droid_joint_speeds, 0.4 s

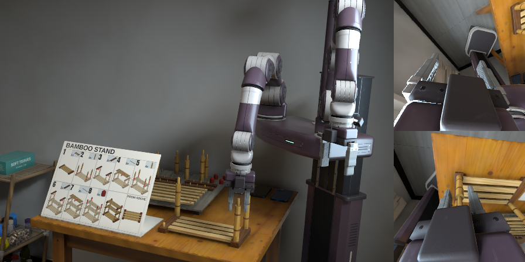R joints -44 46 35 72 -1 27 -13, 372 108 142, 1 0 -100, 84 -54 1, 40. L joints 51 1 13 144 0 22 -51, 194 355 332, 1 1 -100, 1 -100 -1, 94. Torso joints 845. Base. Camera 1201 1410 695, -44 -87 -19, -89 44 5

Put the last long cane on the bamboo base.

[0.09, -0.53, 0.05, 0.41, -0.03, 0.06, 0.14, 0.58, 0.00, 0.00, 0.00, 0.00, 0.00, 0.00, 0.00, 0.00, 0.000, 0.000, 0.000, 0.000]
